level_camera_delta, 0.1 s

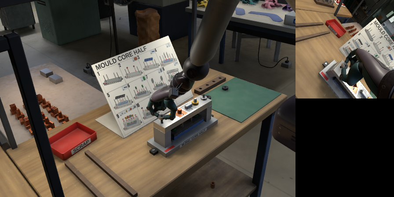R 18 582 859, 1 100 3, -88 -1 48, 10, tips 18 30 106, 18 63 108, 6 45 63, -10 43 56, -22 41 51. Base. Camera 702, -3 50 86, 100 6 0

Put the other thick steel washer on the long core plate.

R500506500500500500490t500505498i501493496m500499500r500500500l501499500 B500500500
